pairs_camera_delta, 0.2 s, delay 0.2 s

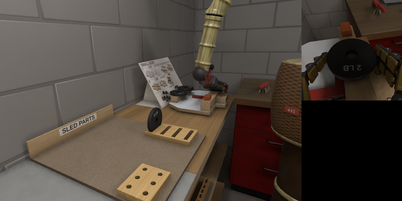R 416 -77 1233, 57 23 79, 78 15 -60, 109. Base. Camera 390, -3 -96 -29

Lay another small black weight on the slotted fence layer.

position x=-1 y=+3 z=+2 rotation rx=-0.1 ry=-0.1 rz=+0.1 grip=+13 | base forward=+0 left=+0 turn_left=+0.0
